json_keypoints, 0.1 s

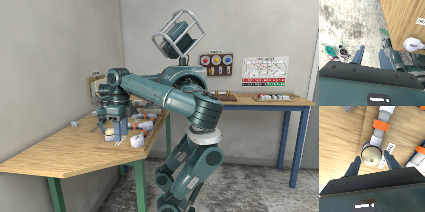R 424 106 911, 0 1 -100, -97 -26 0, 68. L 325 385 1002, 5 -2 -100, -31 -95 0, 42. Base. Camera 220 1024 1277, -5 -96 -26, -100 7 -4
{"right": {"points": [423.8, 105.6, 1031.2, 466.2, 117.5, 911.3, 381.5, 95.1, 911.1]}, "left": {"points": [318.8, 386.7, 1121.5, 315.1, 354.9, 1001.7, 334.4, 414.2, 1001.6]}, "base": [0.0, 0.0, 0.000]}

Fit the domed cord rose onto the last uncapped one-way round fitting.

{"right": {"points": [423.2, 105.0, 1047.2, 465.7, 116.7, 927.3, 381.0, 94.2, 927.1]}, "left": {"points": [318.5, 386.5, 1120.9, 314.8, 354.8, 1001.1, 334.1, 414.0, 1001.0]}, "base": [-0.1, 0.0, 0.000]}
